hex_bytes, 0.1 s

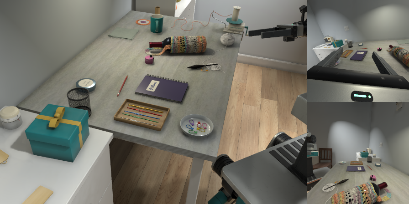R 458 485 1170, -99 10 -14, -10 34 94, 111. Camera 728, 2 59 81, 100 -4 0

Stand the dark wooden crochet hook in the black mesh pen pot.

7B88B08A77F670D79C3B0
